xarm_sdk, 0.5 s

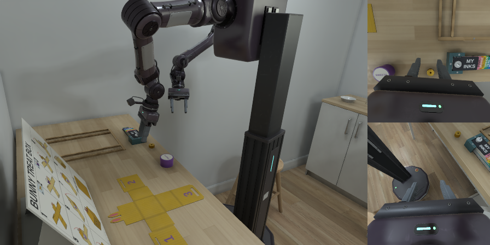R 338 85 905, -51 42 -75, 63 78 1, 59. L 240 404 887, 9 23 -97, 93 -37 0, 42. Base. Camera -582 1044 1379, 63 -68 -38, -72 -69 5
right.set_servo_cartesian([337.6, 85.0, 905.3, 179.5, -41.7, 141.4])
right.set_gripper_position(454)
left.set_servo_cartesian([240.2, 403.6, 886.9, 179.8, -14.2, 68.5])
left.set_gripper_position(327)
base.move(0.0, 0.0, 0.0)

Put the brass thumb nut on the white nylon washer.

right.set_servo_cartesian([337.4, 84.9, 905.3, 179.5, -41.7, 141.4])
left.set_servo_cartesian([235.7, 364.2, 874.4, 180.0, -2.3, 84.6])
base.move(0.1, 0.0, 0.0)
